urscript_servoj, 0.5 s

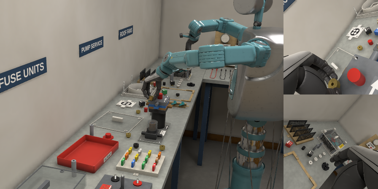R joints 110 62 -99 123 70 -115 129, 428 -361 271, 0 0 -100, 26 -97 0, 96, tips 15 -12 123, 24 105 124, 6 106 125. L joints 107 59 -114 113 60 -47 50, 513 242 177, 0 0 -100, -95 30 0, 17, tips 16 -32 124, 24 -63 125, 6 -63 125. Torso joints 329. Base. Camera 166 1733 699, 25 -92 -32, -96 -27 4
servoj([1.9217, 1.0747, -1.7198, 2.1390, 1.2186, -2.0073, 2.2526]) # right
rq_move(0) # right
set_thumb([0.015, -0.012, 0.123]) # right
set_index([0.024, 0.105, 0.124]) # right
set_middle([0.006, 0.106, 0.125]) # right
servoj([1.8589, 1.0324, -1.9821, 1.9797, 1.0538, -0.8185, 0.8803]) # left
rq_move(211) # left
set_thumb([0.016, -0.032, 0.124]) # left
set_index([0.024, -0.063, 0.125]) # left
set_middle([0.006, -0.063, 0.125]) # left
set_torso([0.329])
set_base([0.000, 0.000, 0.0000])

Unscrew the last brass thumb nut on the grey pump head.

servoj([1.9232, 1.0738, -1.7187, 2.1389, 1.2202, -2.0091, 2.2527]) # right
servoj([1.7674, 0.7357, -1.8617, 1.9278, 0.9583, -1.5892, 2.0066]) # left
rq_move(250) # left
set_thumb([0.016, -0.042, 0.121]) # left
set_index([0.023, -0.058, 0.123]) # left
set_middle([0.006, -0.057, 0.122]) # left
set_torso([0.328])
